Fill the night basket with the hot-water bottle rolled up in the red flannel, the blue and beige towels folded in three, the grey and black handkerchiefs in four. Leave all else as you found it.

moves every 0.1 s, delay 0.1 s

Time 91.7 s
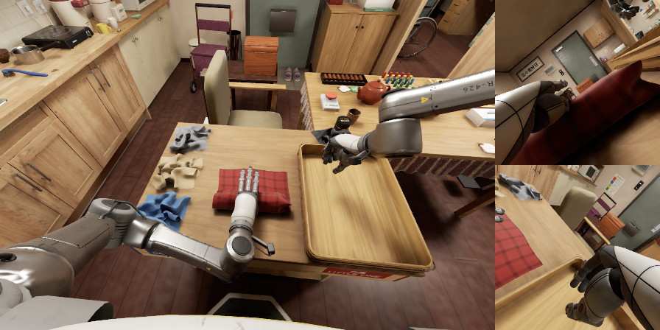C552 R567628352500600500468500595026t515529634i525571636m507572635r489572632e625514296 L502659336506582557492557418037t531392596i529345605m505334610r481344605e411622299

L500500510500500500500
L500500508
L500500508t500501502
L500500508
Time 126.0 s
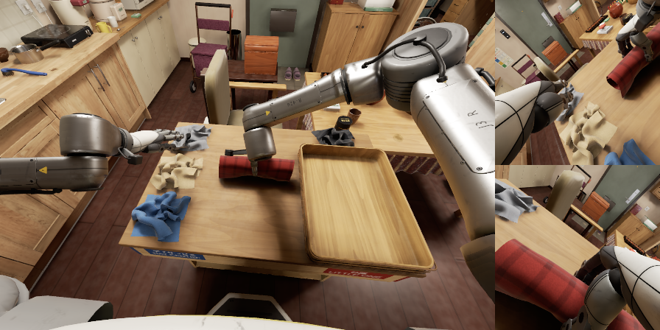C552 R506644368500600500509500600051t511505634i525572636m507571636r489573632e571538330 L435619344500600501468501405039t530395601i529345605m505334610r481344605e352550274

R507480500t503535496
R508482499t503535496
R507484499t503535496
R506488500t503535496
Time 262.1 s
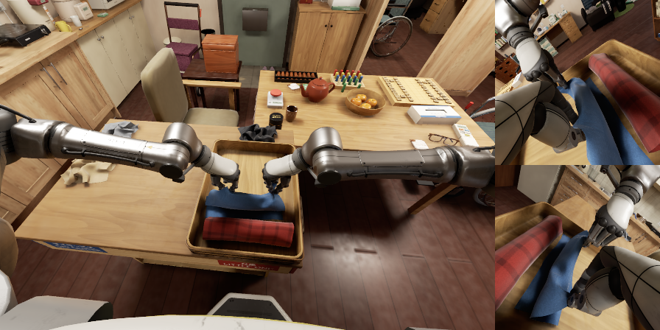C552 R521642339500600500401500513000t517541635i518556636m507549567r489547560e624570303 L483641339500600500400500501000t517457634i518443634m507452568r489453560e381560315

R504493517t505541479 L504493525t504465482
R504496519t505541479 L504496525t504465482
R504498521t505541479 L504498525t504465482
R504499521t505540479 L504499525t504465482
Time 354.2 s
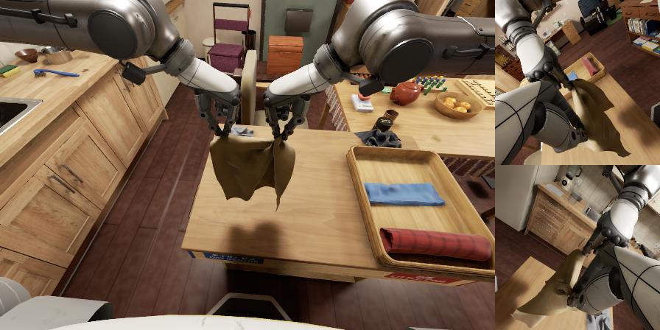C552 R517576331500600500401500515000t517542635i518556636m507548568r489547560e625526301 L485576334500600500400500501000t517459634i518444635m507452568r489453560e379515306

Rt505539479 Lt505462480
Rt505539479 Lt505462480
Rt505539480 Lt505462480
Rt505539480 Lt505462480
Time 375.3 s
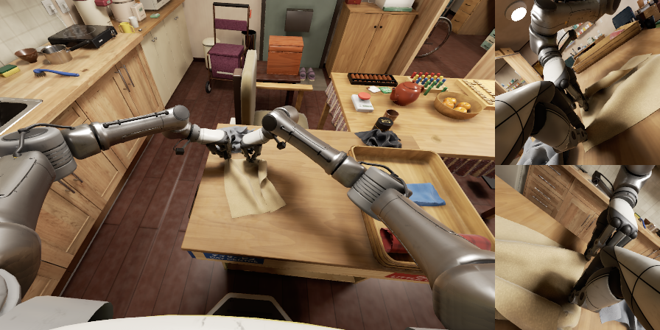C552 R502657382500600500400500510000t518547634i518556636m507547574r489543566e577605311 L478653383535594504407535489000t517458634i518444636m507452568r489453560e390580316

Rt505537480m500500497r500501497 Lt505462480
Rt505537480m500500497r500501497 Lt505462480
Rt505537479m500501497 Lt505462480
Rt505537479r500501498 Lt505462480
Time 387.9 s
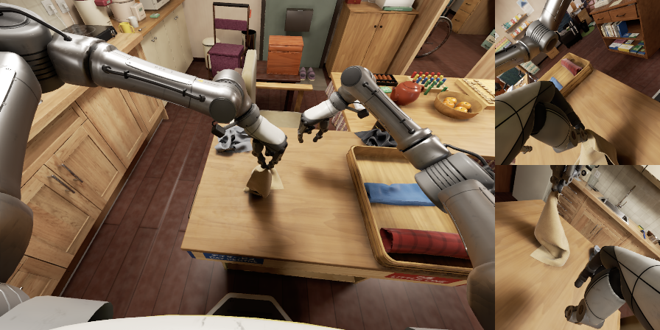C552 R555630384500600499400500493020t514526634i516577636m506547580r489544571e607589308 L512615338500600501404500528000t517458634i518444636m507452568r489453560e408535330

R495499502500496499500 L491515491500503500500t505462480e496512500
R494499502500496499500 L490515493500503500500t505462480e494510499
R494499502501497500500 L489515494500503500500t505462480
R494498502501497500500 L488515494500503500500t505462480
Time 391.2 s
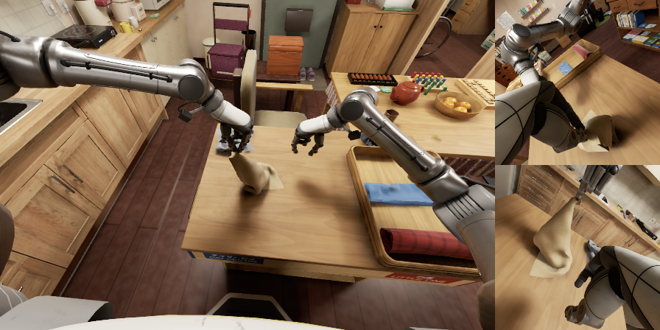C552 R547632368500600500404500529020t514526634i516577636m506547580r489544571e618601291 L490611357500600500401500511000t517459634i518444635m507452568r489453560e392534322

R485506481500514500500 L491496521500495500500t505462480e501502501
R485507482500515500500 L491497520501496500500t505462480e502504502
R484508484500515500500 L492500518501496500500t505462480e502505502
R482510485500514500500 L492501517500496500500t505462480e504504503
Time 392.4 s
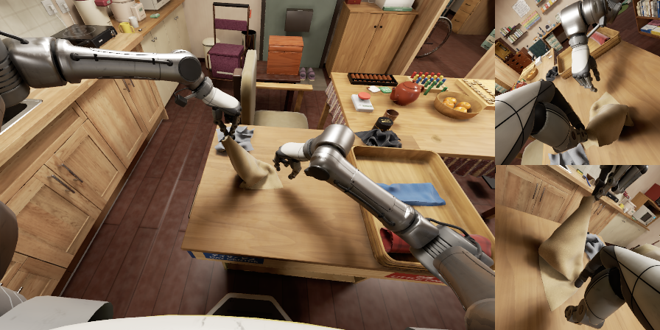C552 R531642355500600500427500569020t514526634i516577636m506547580r489544571e610619280 L483613374500600500400500499000t517459634i518444635m507452568r489453560e393537323

Lt505462480
Lt505462480
Lt505462480
Lt505462480
Lt505462480
Lt505462480
Lt505462480
R500500500 Lt505462480
Lt505462480
R500499499 Lt505462480
Lt505462480
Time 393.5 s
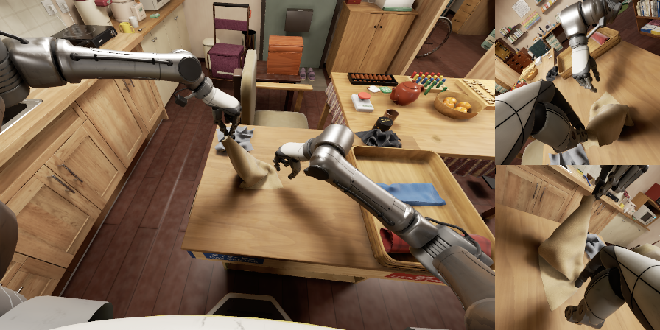C552 R531642355500600500427500569020t514526634i516577636m506547580r489544571e610619280 L484613374500600500400500499000t517459634i518444635m507452568r489453560e393537323

Lt505462480
R498501499500499500500 Lt505462480
R496503500501498500500 Lt505462480
R494505501501497501500 Lt505462480
R493507502500496501500 Lt505462480
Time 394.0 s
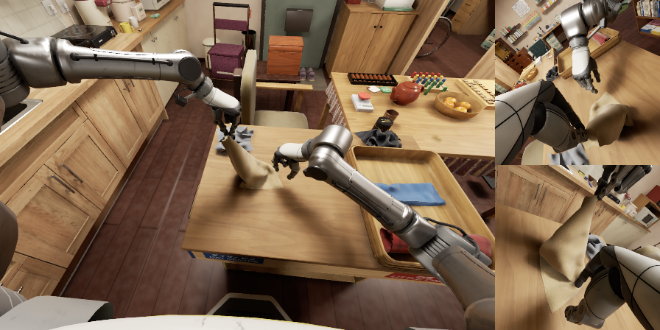C552 R530643355499600501425499567020t514526634i516577636m506547580r489544571e609619280 L483613374500600500400500499000t517459634i518444635m507452568r489453560e393537323

R492509502501495501500 Lt505462480
R491511502501494501500 Lt505462480
R492513501501494501500 Lt505462480
R493514501501495501500 Lt505462480
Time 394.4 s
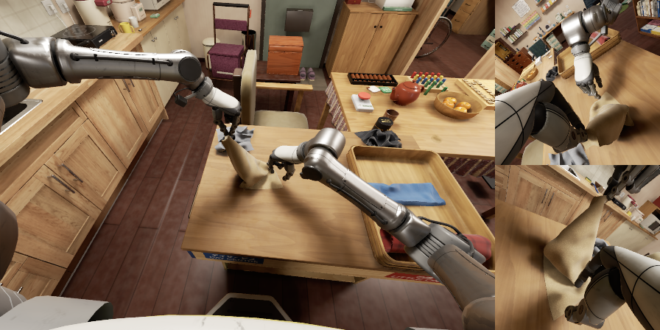C552 R526648357498600502420498560020t514526634i516577636m506547580r489544571e607620281 L484613374500600500400500499000t517459634i518444635m507452568r489453560e393537323

R495514501500496500500 Lt505462480
R498513500500497500500 Lt505462480
R499512500500498500500 Lt505462480
R499510499 Lt505462480
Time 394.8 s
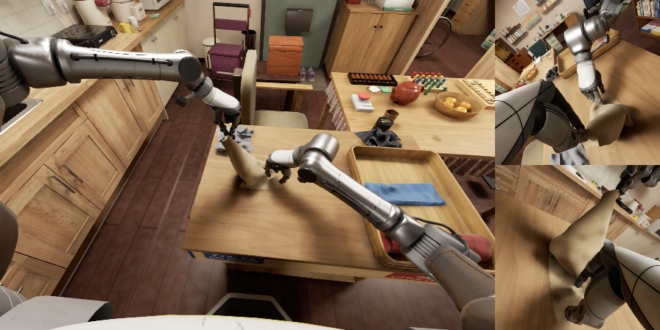C552 R524655357498600501417498556020t514526634i516577636m506547580r489544571e606621281 L484613374500600500400500499000t517459634i518444635m507452568r489453560e393537323

R499507499500499500500 Lt505462480
R500504499 Lt505462480
R500501499 Lt505462480
Ri500499500 Lt505462480
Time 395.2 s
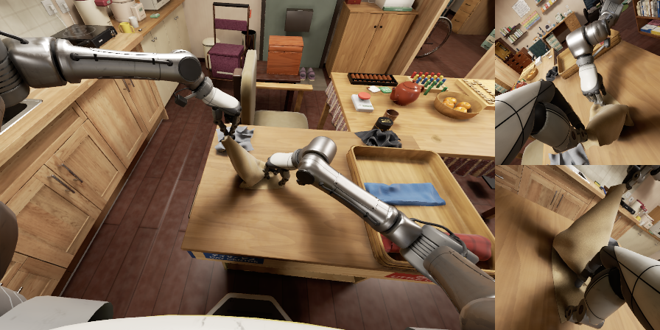C552 R524657357498600501417498555020t514526634i517576636m506547580r489544571e606621281 L484613374500600500400500499000t517459634i518444635m507452568r489453560e393537323

Lt505462480
Lt505462480
L500499499t505462480
Rt501503500i500497500 Lt505462480
R500501499t501506500i500494500 Lt505462480
Ri500493500 Lt505462480
R500502499t501506500i500493500 Lt505462480
Rt501505500i500493500 Lt505462480
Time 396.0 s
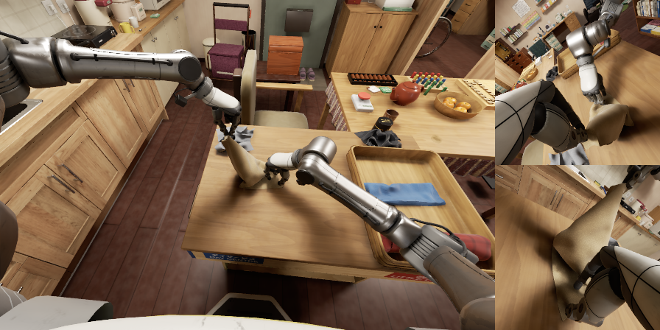C552 R524657357498600501417498555013t515530635i517570636m506547580r489544571e606621281 L483613374500600500400500499000t517459634i518444635m507452568r489453560e393537324

Rt501505500i500493500 Lt505462480
Rt501506500i501493500 Lt505462480
Rt501506500i501492500 Lt505462480
Rt501506499i501492499 Lt505462480
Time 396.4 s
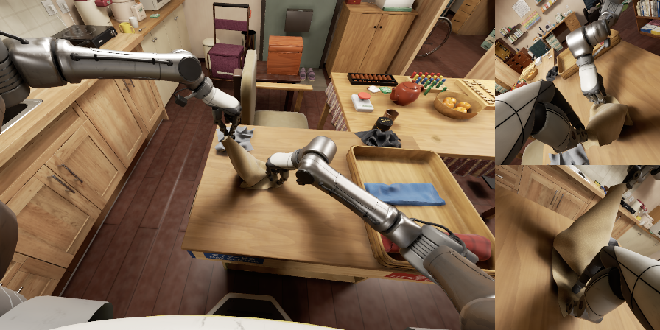C552 R524657357498600501417498555004t516534635i517562636m506547580r489544571e606621281 L483613374500600500400500499000t517459634i518444635m507452568r489453560e393537324

Rt501507499i501492498 Lt505462480
Ri501493498 Lt505462480
R500502499t501505500 Lt505462480
Rt500502500i500499500 Lt505462480
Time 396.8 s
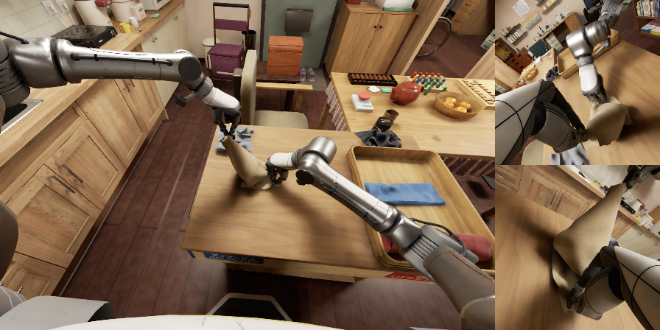C552 R524657357498600501417498555000t517539635i518556636m506547580r489544571e606621281 L483613374500600500400500499000t517459634i518444635m507452568r489453560e393537324

R500503499t502516495i503485494m501500498r500500499 Lt505462480
Rt504530487i506471485m501500496r500500497 Lt505462480
R500502499t505538480i507462477r500500497 Lt505462480
Rt505537481m500500497r500500497 Lt505462480
R500502499t505537481i507464478m500500497r500500497 Lt505462480
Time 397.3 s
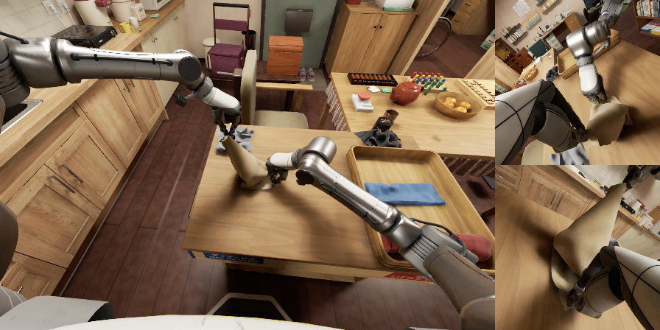C552 R524657357498600501417498555000t517541634i519553635m507547576r489544568e606621281 L483613374500600500400500499000t517459634i518444635m507452568r489453560e393537324

Rt505537481m500500497r500500497 Lt505462480
Rt505537481m500500497r500500497 Lt505462480
Rt504537481m500500497r500501497 Lt505462480
R500503499t504537481m500500497r500501497 Lt505462480
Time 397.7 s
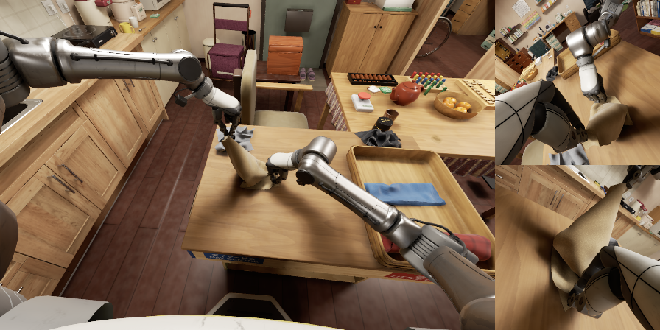C552 R524657357498600501417498555000t517541634i519554635m507547572r489544564e606621281 L483613374500600500400500499000t517459634i518444635m507452568r489453560e393537324

Rt504537481m500500497r500501497 Lt505462480
R500502499t504537481m500501497r500501498 Lt505462480
Rt504537481r500501499 Lt505462480
Rt504537481m500501499r500502499 Lt505462480
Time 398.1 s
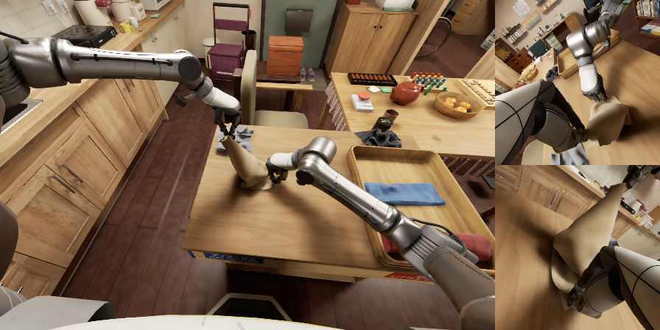C552 R524657357498600501417498555000t517541634i519554635m507548568r489547560e606621281 L483613374500600500400500499000t517459634i518444635m507452568r489453560e393537324

Rt504537481m500501499 Lt505462480
R500503499t504537481 Lt505462480
Rt504537481 Lt505462480
R500502499t504537481 Lt505462480
Rt504537481 Lt505462480
Rt504537481 Lt505462480
R500503499t504537481 Lt505462480
Rt504537481 Lt505462480
Rt504537481 Lt505462480
Rt504537481 Lt505462480
Rt504537481 Lt505462480
R500502499t504537481 Lt505462480
R500500499t504537481 Lt505462480
R500497498t504537481 Lt505462480
R501493498t504537481 Lt505462480
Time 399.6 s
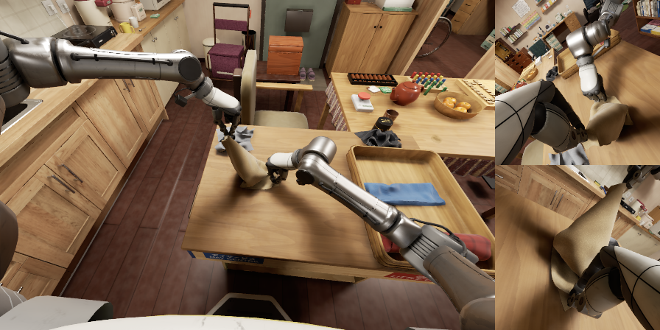C552 R524657357498600501417498555000t517541634i519554635m507549567r489547560e606621281 L483613374500600500400500499000t517459634i518444635m507452568r489453560e393537323

R501489498t504537481 Lt505462480
R501487498500500499500t504537481 Lt505462480
R501486498t504537481 Lt505462480
R501487498499499499500t504537481 Lt505462480
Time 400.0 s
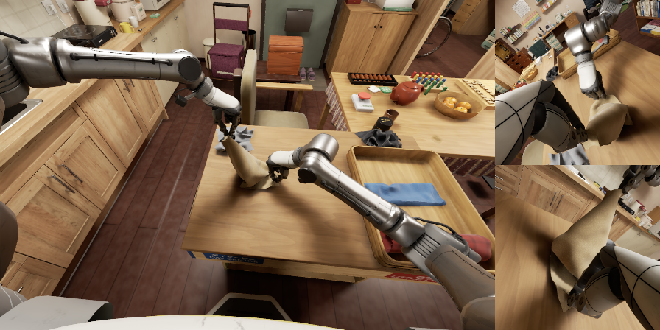C552 R525652357499600501417498555000t517541634i519554635m507549567r489547560e607619282 L483613374500600500400500499000t517459634i518444635m507452568r489453560e393537323

R501490498t504537481 Lt505462480
R500492499t504537481 Lt505462480
R500494499t504537481 Lt505462480
Rt504537481 Lt505462480
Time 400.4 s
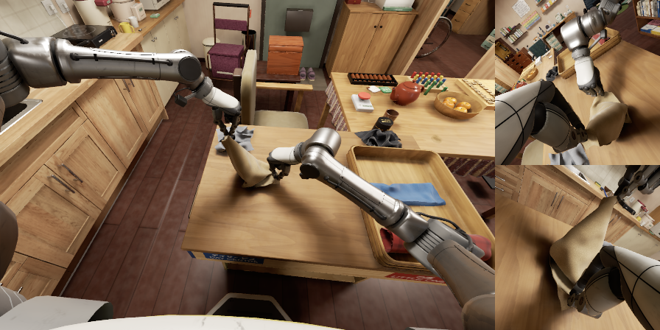C552 R525648356499600500416499555000t517541634i519554635m507549567r489547560e607618284 L483613374500600500400500499000t517459634i518444635m507452568r489453560e393537323

Rt504537481 Lt505462480
R500499499t504537481 Lt505462480
Rt504537481 Lt505462480
Rt504537481 Lt505462480
Rt504537481 Lt505462480
R500498499t504537481 Lt505462480
R501495498t504537481 L500497499t505462480
R503491497t504537481 L501495500t505462480
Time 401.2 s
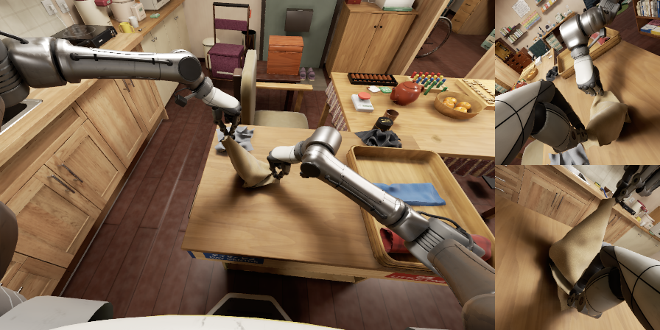C552 R525647356499600500416499555000t517541634i519554635m507549567r489547560e608617284 L483613374500600500400500499000t517459634i518444635m507452568r489453560e393537323

R505487496t504537481 L502493501500501500500t505462480
R507483495t504537481 L503492501t505462480
R508479495t504537481 L504491502500501500500t505462480
R509477494500500499500t504537481 L504490503500502500500t505462480
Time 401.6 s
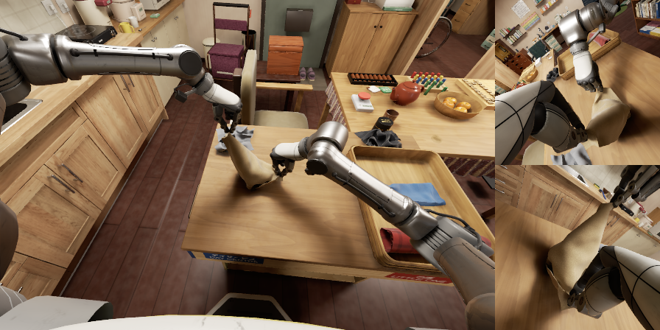C552 R528640355499600501416499555000t517541634i519554635m507549567r489547560e611615284 L485610375500600500400500501000t517459634i518444635m507452568r489453560e394536324

R511476494t504537481 L505490504500503501500t505462480
R512476495t504537481 L507490504t505462480
R513477496499500500500t504537481 L508491505500502500500t505462480
R513477496t504537481 L508492505500503500500t505462480
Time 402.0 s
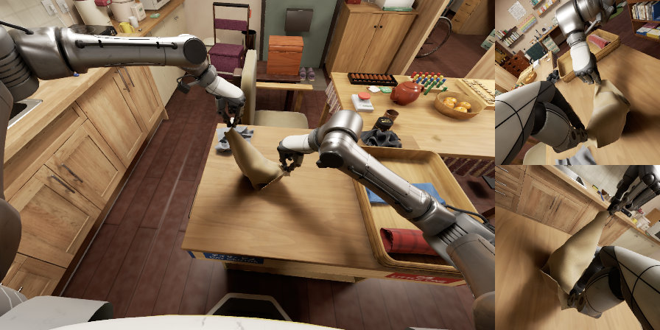C552 R533630353500600501416500555000t517541634i519554635m507549567r489547560e616609285 L487606378500600500400500504000t517459634i518444635m507452568r489453560e398536326

R514477496t504537481 L508493505500503500500t505462480
R514477496t504537481 L509493506501502500500t505462480
R515478497t504537481 L510494506501503500500t505462480e515501507
R516479498t504537481 L510494507500503500500t505462480e518500508
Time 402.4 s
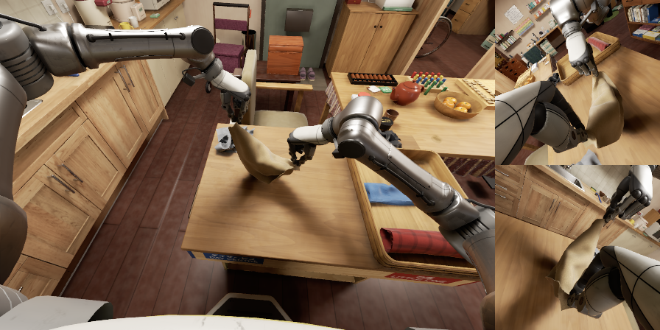C552 R539621352500600500416500555000t517541634i519554635m507549567r489547560e622603285 L491603381500600500400500509000t517459634i518444635m507452568r489453560e403536328

R517479499t504537481 L512495508500503500500t505462480
R517480498500501500500t504537481 L513496508501503500500t505462480
R517481498t504537481 L514497508500503500500t505462480
R518481499t504537481e508489498 L515496509500503500500t505462480
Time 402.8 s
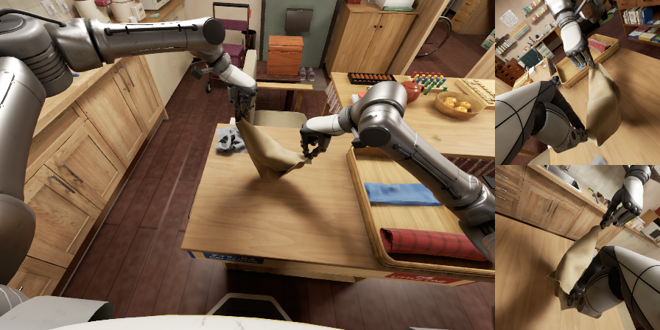C552 R547612351500600501417500556000t517541634i519554635m507549567r489547560e627597284 L497602385500600500401500514000t517459634i518444635m507452568r489453560e410537331

R520482500500501499500t504537481 L516497509500503500500t505462480
R520483500t504537481 L517497509501503500500t505462480
R519484500499501500500t504537481 L517498509501503500500t505462480
R518485501t504537481 L516498509501503500500t505462480
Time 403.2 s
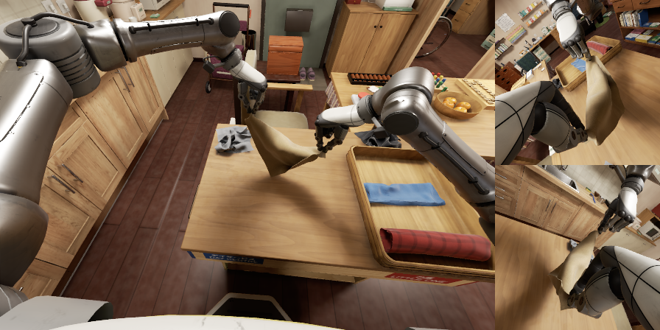C552 R555605352500600500418500557000t517542634i519554635m507549567r489547560e631592282 L504601389499600500402499518000t517459634i518444635m507452568r489453560e420539335

R516487501500501500500t504537481 L515498508500503500500t505462480
R513489500t504537481 L512498507500503500500t505462480
R509492500t504537481 L508499505t505462480
R505494500t504537481 L505499502501501500500t505462480
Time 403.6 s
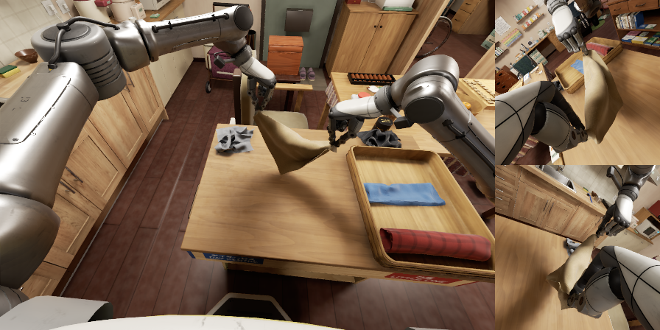C552 R562601352500600500418500558000t517542634i519554635m507549567r489547560e634589280 L510601393499600500402499522000t517458634i518444636m507452568r489453560e429541336

R502497500t504537481 L502498500t505462480
R500498499t504537481 Lt505462480
Rt504537481 L499499499t505462480
Rt504537481 Lt505462480
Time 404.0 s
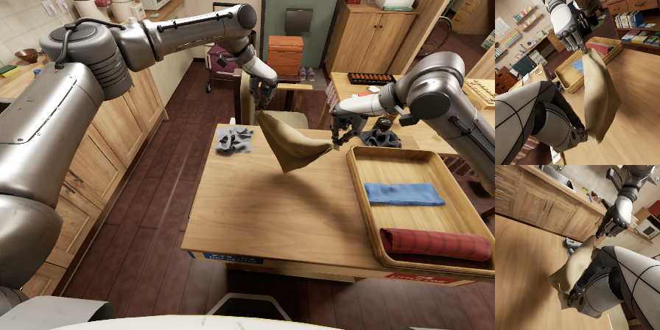C552 R563601353500600500418500558000t517542634i519554635m507549567r489547560e635588280 L511601394499600500403499523000t517458634i518444636m507452568r489453560e430541337

Rt504537481 Lt505462480
Rt504537481 Lt505462480
Rt504537481 Lt505462480
Rt504537481 Lt505462480
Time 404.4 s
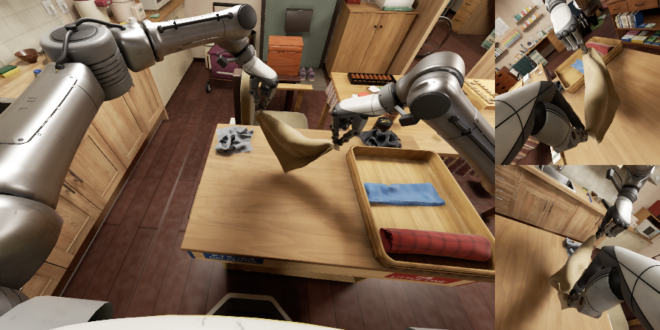C552 R563601353500600500418500558000t517542634i519554635m507549567r489547560e635588280 L511601394499600500403499523000t517458634i518444636m507452568r489453560e430541337

Rt504537481 Lt505462480
Rt504537481 Lt505462480
Rt504537481 L498499498t505462480
R498499499t504537481 Lt505462480
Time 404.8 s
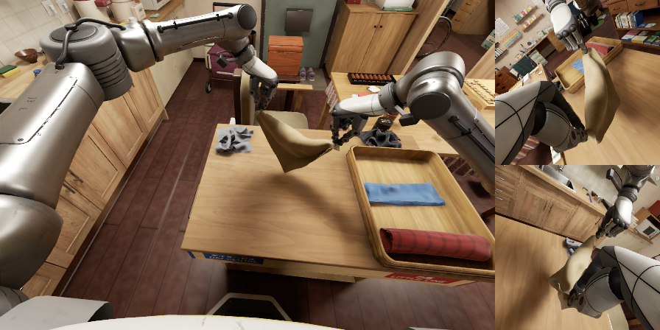C552 R563601353500600500418500558000t517542634i519554635m507549567r489547560e635588280 L511601393499600500403499523000t517458634i518444636m507452568r489453560e430541336

Rt504537481 L498498499t505462480
Rt504537481 Lt505462480
Rt504537481 Lt505462480
Rt504537481 L499499498t505462480
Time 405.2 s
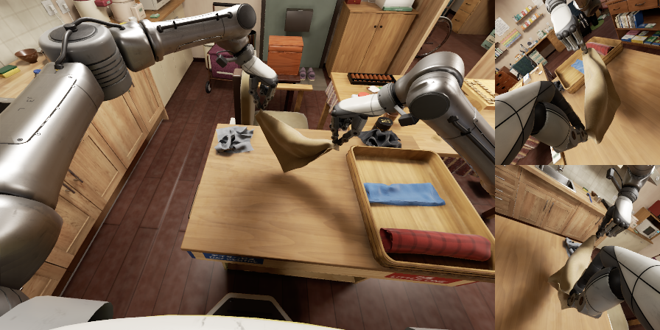C552 R562601353500600500418500558000t517542634i519554635m507549567r489547560e635588280 L510601394499600500403499523000t517458634i518444636m507452568r489453560e430541336

Rt504537481 Lt505462480
R500500499t504537481 L499500500t505462480
R503502500t504537481 L501503502500501499500t505462480
R506505502t504537481 L503506504t505462480
R508508503500499500500t504537481 L504508506500502500500t505462480
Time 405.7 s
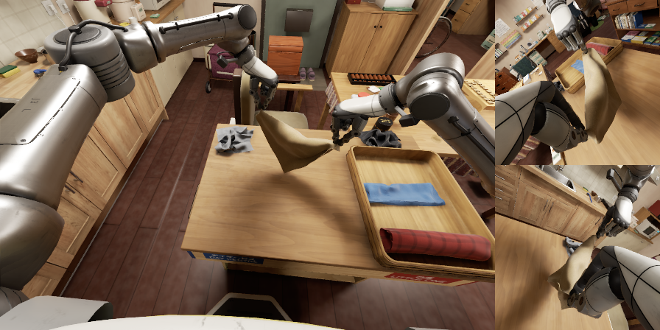C552 R564602353500600500418500558000t517542634i519554635m507549567r489547560e635588279 L512602395500600500403500523000t517458634i518444636m507452568r489453560e433543337

R509512503500498500500t504537481 L504511506500502500500t505462480
R510516502t504537481 L504516506500502500500t505462480e524512501
R506518499500499500500t504537481 L501518503500502500500t505462480e519512502
R500519496t504537481 L496519498t505462480e506513500
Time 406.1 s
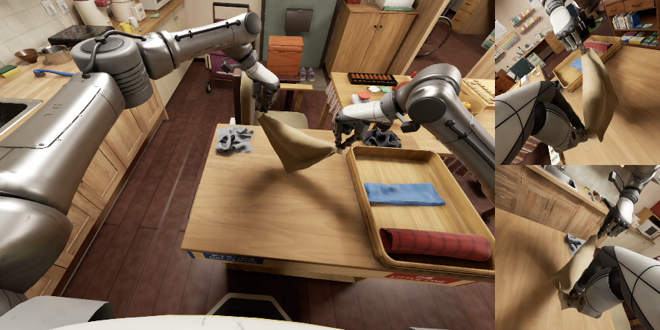C552 R568609354500600500417500556000t517542634i519554635m507549567r489547560e636591275 L513609398500600499404500527000t517458634i518444636m507452568r489453560e440547337

R495518493t504537481 L492519494t505462480e494511499
R491517489t504537481 L489517491t505462480
R489515487t504537481 L488515488t505462480
R489515486t504537481 L488514487t505462480
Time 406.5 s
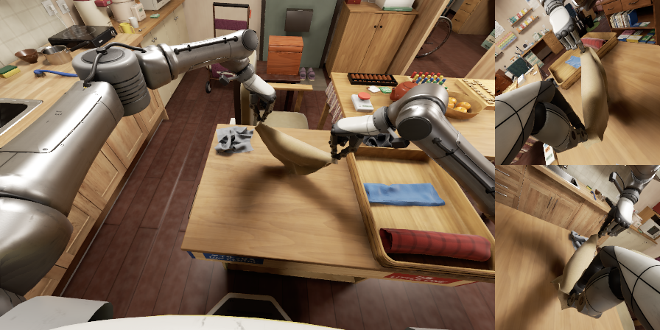C552 R565617351500600500417500556000t517542634i519554635m507549567r489547560e635596271 L510617395500600500404500527000t517458634i518444636m507452568r489453560e434551337

R489514486t504537481 L488514486t505462480
R488512485t504537481 L487512485t505462480
R487511484t504537481 L487511483t505462480
R487510484t504537481 L487510483t505462480e483503497
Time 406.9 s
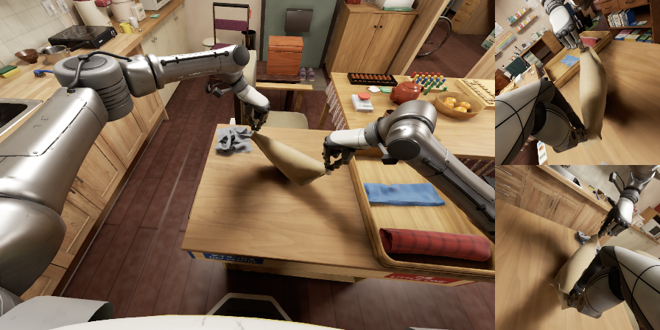C552 R560623345500600500417500556000t517542634i519554635m507549567r489547560e634600268 L505623389500600500404500527000t517458634i518444636m507452568r489453560e424553336

R487510484t504537481 L487510484t505462480e485500497
R487511484t504537481 L487510484t505462480
R487511485t504537481 L488511484t505462480
R487512485t504537481 L488512484t505462480
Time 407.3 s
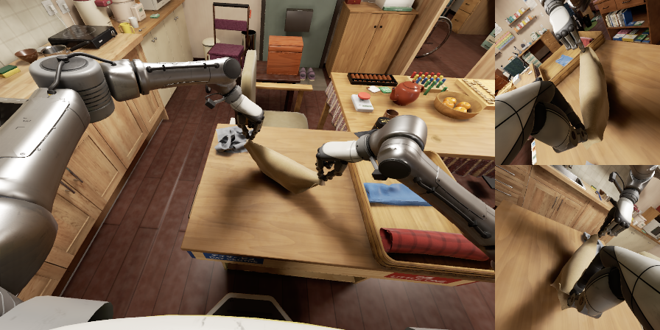C552 R555628338500600500417500556000t517542634i519554635m507549567r489547560e633605264 L500628382500600500404500527000t517458634i518444636m507452568r489453560e416553334

R488512485t504537481e493514494 L488512484t505462480
R488512484t504537481e492515493 L488512484t505462480
R488512484t504537481 L487513485t505462480
R488512485t504537481 L488512485t505462480
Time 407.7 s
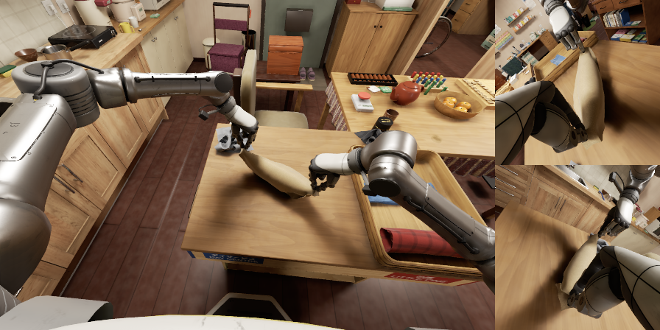C552 R551633332500600500417500556000t517542634i519554635m507549567r489547560e631610260 L495633376500600500404500527000t517458634i518444636m507452568r489453560e409555332

R488513486t504537481 L488512485t505462480
R488513485t504537481 L488513485t505462480
R488513485t504537481 L488513485t505462480
R488513485t504537481 L489513485t505462480e490504495
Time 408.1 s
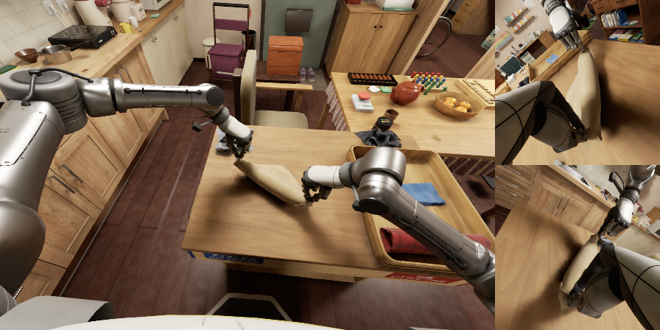C552 R546639326500600500417500556000t517542634i519554635m507549567r489547560e628616256 L490639370500600500404500527000t517458634i518444636m507452568r489453560e403557329

R489514486t504537481 L489513486t505462480e492505496
R489514486t504537481 L489514486t505462480e491506495
R489514486t504537481 L489514486t505462480e491506495
R490513487t504537481 L490513487t505462480e493506496
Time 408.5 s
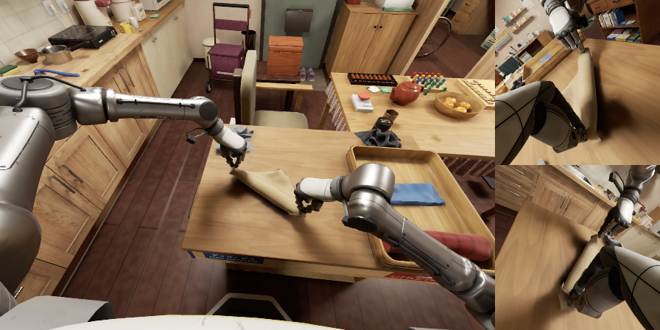C552 R541646320500600500417500556000t517542634i519554635m507549567r489547560e624621251 L485646364500600500404500527000t517458634i518444636m507452568r489453560e398559327

R491512489t504537481 L492512488t505462480
R493510490t504537481 L493510491t505462480
R495508492t504537481 L494508493t505462480
R496506494t504537481 L495506494t505462480
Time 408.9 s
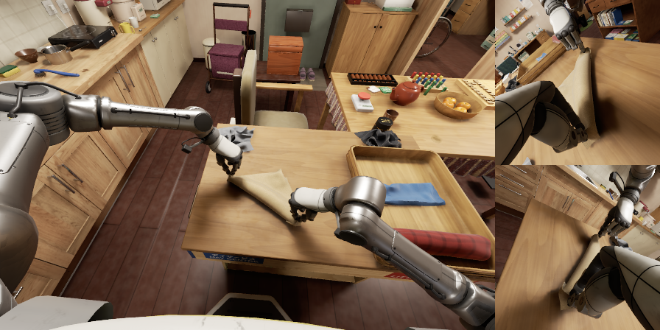C552 R538650316500600500417500556000t517542634i519554635m507549567r489547560e622624247 L483651360500600500404500527000t517458634i518444636m507452568r489453560e396561325

R497504496t504537481 L497504495t505462480
Rt504537481 Lt505462480
Rt504537481 L500499499t505462480
Rt504537481 Lt505462480
Rt504537481 Lt505462480
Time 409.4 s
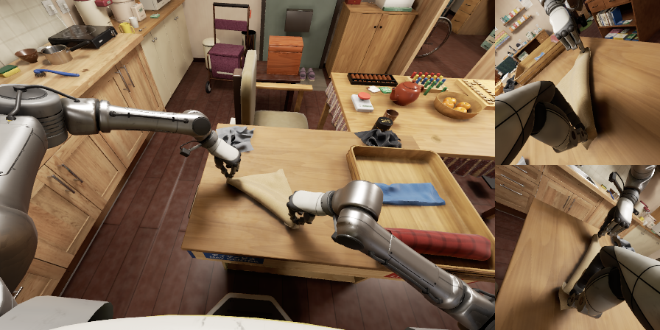C552 R537652316500600500417500556000t517542634i519554635m507549567r489547560e621625246 L482652359500600500404500527000t517458634i518444636m507452568r489453560e395561325

Rt504537481 Lt505462480
Rt504537481 Lt505462480
Rt504537481 Lt505462480
Rt504537481 Lt505462480
Rt504537481 L501499499t505462480
R501500499t504537481 Lt505462480
Rt504537481 Lt505462480
Rt504537481 Lt505462480
Rt504537481 Lt505462480
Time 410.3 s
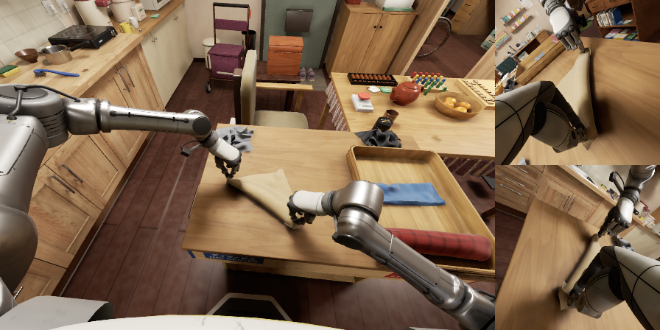C552 R538652316500600500417500556000t517541634i519554635m507549567r489547560e622625246 L482652359500600500404500527000t517458634i518444636m507452568r489453560e395561325

Rt504536482i507465479 Lt505462480
Rt502525488i504476487m500499503r500498502 Lt505462480
Rt500504497i500500498m500498508r500499505 Lt505462480
Rt498488500i497520501m500499507r500497508 Lt505462480
Rt497486501i497520500m500500507r500499506 Lt505462480
Rt498486501i498518500m500500506r500499506 Lt505462480
